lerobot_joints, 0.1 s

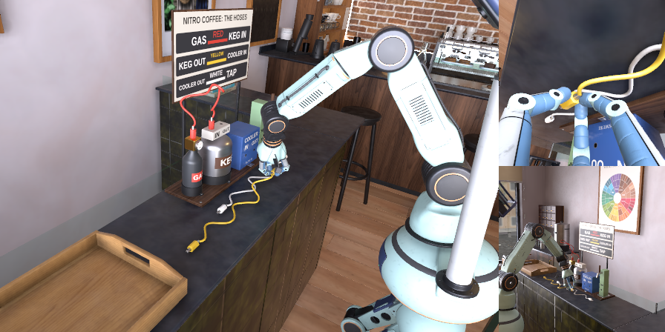R joints -10 23 106 -37 46 27, 485 -18 962, 12 -39 -91, 98 17 5, 8, tips 0 -25 145, 4 1 146, -6 2 147. Torso joints 274. Base. Camera 100 996 1538, 37 -81 -46, -88 -46 9
{"j1.pos": -9.9, "j2.pos": 23.4, "j3.pos": 106.1, "j4.pos": -36.8, "j5.pos": 45.8, "j6.pos": 27.3, "grip.pos": 6, "thumb_x.pos": 0.0, "thumb_y.pos": -24.7, "thumb_z.pos": 145.4, "index_x.pos": 4.4, "index_y.pos": 1.3, "index_z.pos": 146.3, "middle_x.pos": -6.1, "middle_y.pos": 2.1, "middle_z.pos": 146.7, "t1.pos": 274.5, "forward.pos": 0.0, "left.pos": 0.0, "turn_left.pos": 0.0}

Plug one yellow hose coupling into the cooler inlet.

{"j1.pos": -9.9, "j2.pos": 20.7, "j3.pos": 107.6, "j4.pos": -38.4, "j5.pos": 44.9, "j6.pos": 14.0, "grip.pos": 13, "thumb_x.pos": 0.0, "thumb_y.pos": -7.7, "thumb_z.pos": 137.9, "index_x.pos": -19.5, "index_y.pos": -11.1, "index_z.pos": 126.9, "middle_x.pos": 18.9, "middle_y.pos": -10.9, "middle_z.pos": 127.2, "t1.pos": 274.5, "forward.pos": 0.0, "left.pos": 0.0, "turn_left.pos": 0.0}
